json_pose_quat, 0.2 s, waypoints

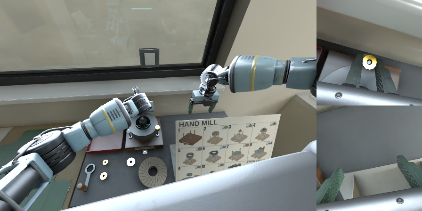R 486 -320 961, -2 -1 -100, -12 -99 1, 97. L 594 -31 921, 60 -4 -80, -5 -100 0, 23. Base. Head -12 45. Camera 107 -17 1434, 69 -15 -71, -21 -98 0
{"right": {"position": [0.486, -0.320, 0.961], "rotation": [0.006, 0.998, -0.059, -0.007], "gripper": 0.097}, "left": {"position": [0.594, -0.031, 0.921], "rotation": [0.010, 0.948, -0.025, 0.317], "gripper": 0.023}, "base": [0.000, 0.000, 0.000], "head": [-0.210, 0.785]}

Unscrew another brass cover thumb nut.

{"right": {"position": [0.486, -0.320, 0.962]}, "left": {"position": [0.593, -0.032, 0.921], "rotation": [-0.040, 0.940, 0.125, 0.314], "gripper": 0.013}, "head": [-0.208, 0.785]}
